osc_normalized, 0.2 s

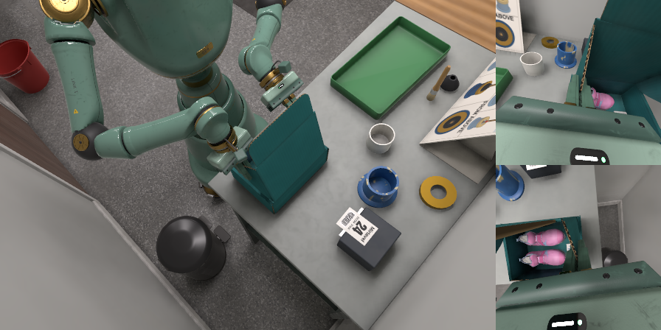R 527 -163 182, 45 5 -89, 18 -98 4, 2. L 508 57 171, 92 0 -39, -1 -100 -2, 2. Base. Camera 860 -309 1053, -37 17 -91, 65 75 -13

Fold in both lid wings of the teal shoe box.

[-0.047, 0.029, -0.048, 0.062, -0.125, -0.168, 1.00, -0.032, -0.036, -0.047, -0.041, -0.135, 0.162, 0.99, 0.000, 0.000, 0.000]
